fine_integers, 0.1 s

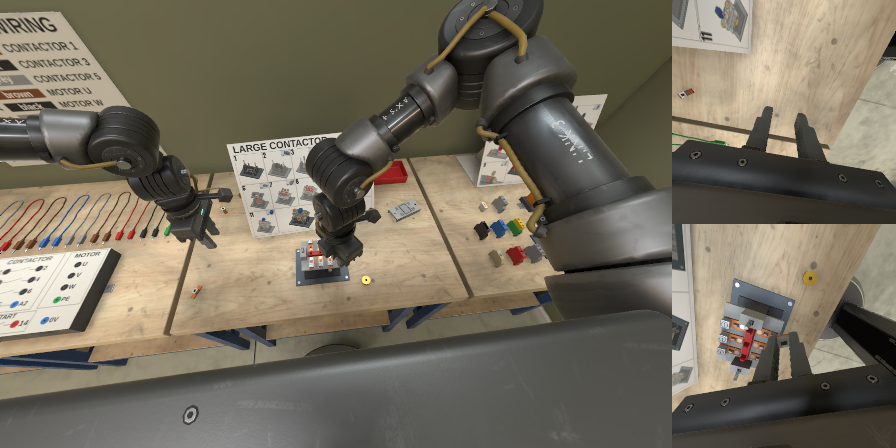R 375 -45 130, 0 0 -100, -85 -53 0, 14. L 461 272 153, 0 0 -100, -100 0 0, 30. Base. Head -7 55. Camera 122 -8 647, 57 -7 -82, -12 -99 0
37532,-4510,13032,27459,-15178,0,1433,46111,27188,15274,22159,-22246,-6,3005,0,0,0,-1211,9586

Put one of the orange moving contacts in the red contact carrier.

39892,-3473,15018,24996,-18960,-11,1005,46121,27178,15296,22162,-22245,-4,3005,-1,0,1,-1198,9584
